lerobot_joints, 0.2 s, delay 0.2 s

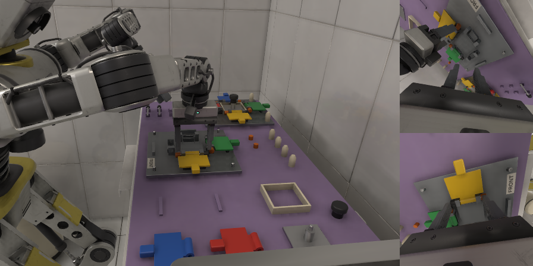R joints 109 14 -108 84 110 -78 -25, 466 -22 70, 0 2 -100, -100 0 0, 73. L joints 114 40 -88 133 -100 85 -52, 389 85 169, 56 -12 -82, -42 81 -40, 34. Torso joints 332. Base. Camera 378 -732 461, 13 89 -44, 99 -13 3
{"right_j1.pos": 109.1, "right_j2.pos": 14.2, "right_j3.pos": -108.2, "right_j4.pos": 84.2, "right_j5.pos": 110.5, "right_j6.pos": -78.1, "right_j7.pos": -25.2, "right_grip.pos": 66, "left_j1.pos": 113.7, "left_j2.pos": 39.9, "left_j3.pos": -88.4, "left_j4.pos": 132.8, "left_j5.pos": -99.6, "left_j6.pos": 85.1, "left_j7.pos": -52.3, "left_grip.pos": 31, "t1.pos": 331.7, "forward.pos": 0.0, "left.pos": 0.0, "turn_left.pos": 0.0}

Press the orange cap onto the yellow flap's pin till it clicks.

{"right_j1.pos": 109.6, "right_j2.pos": 13.4, "right_j3.pos": -108.8, "right_j4.pos": 84.3, "right_j5.pos": 110.8, "right_j6.pos": -78.7, "right_j7.pos": -24.6, "right_grip.pos": 95, "left_j1.pos": 112.1, "left_j2.pos": 60.2, "left_j3.pos": -85.6, "left_j4.pos": 131.7, "left_j5.pos": -88.2, "left_j6.pos": 88.0, "left_j7.pos": -58.9, "left_grip.pos": 31, "t1.pos": 332.1, "forward.pos": -0.1, "left.pos": -0.1, "turn_left.pos": 0.0}
